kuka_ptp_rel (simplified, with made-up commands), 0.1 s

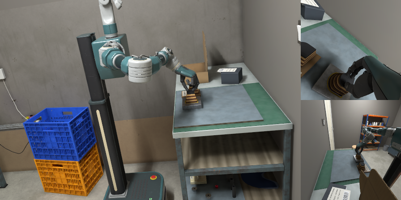R joints 85 59 -94 137 45 -80 83, 444 -127 956, 2 0 -100, 100 -1 2, 14, tips 15 32 123, 24 61 125, 6 61 125, -10 40 66, -21 39 59. Torso joints 689. Camera 442 -1578 1458, -14 93 -35, 98 9 -15

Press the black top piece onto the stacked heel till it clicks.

PTP_REL {A1 -0.39, A2 0.01, A3 -0.19, A4 -0.15, A5 -0.51, A6 0.26, A7 0.06}
GRIP(5.4)
SET_thumb({thumb_x 0.0, thumb_y 1.4, thumb_z -0.6})
SET_index({index_x 0.0, index_y -1.1, index_z -0.6})
SET_ring({ring_x 0.0, ring_y 0.0, ring_z -1.0})
SET_little({little_x 0.5, little_y 0.0, little_z -1.1})
